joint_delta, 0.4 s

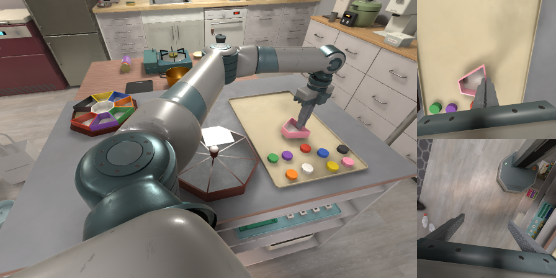R joints -13 124 28 118 -55 85 -141, 438 -394 294, 0 0 -100, 0 100 0, 128. L joints 86 49 -87 75 88 -89 -67, 695 423 41, 0 0 -100, 100 -5 0, 2. Torso joints 646. Base. Head 62 44. Camera 94 73 537, 33 63 -70, 88 -47 0

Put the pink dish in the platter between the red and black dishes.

R500500500501500500501500 L560532504539528443524501 B500500500
